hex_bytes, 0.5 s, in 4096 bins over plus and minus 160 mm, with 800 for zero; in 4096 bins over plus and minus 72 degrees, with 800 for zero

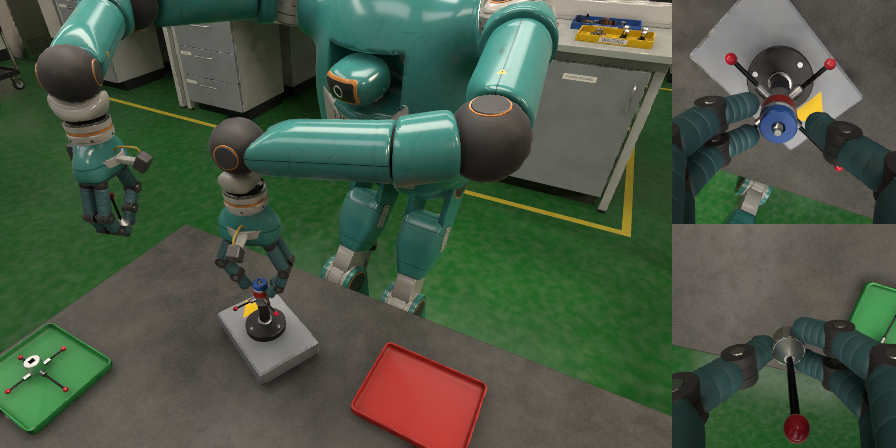R -342 407 567, 0 100 0, -20 0 -98, 10, tips 0 -14 145, 12 13 146, -12 13 146. L -126 480 503, 0 100 -1, -99 0 15, 29, tips 0 22 144, 12 -23 146, -12 -23 146. Base. Camera 613, 0 59 81, 100 1 0

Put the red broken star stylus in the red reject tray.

800800800800800800FFF8008008008008008008008008007F680083E800800800C0F8008268148007F680F8007F680F800800800
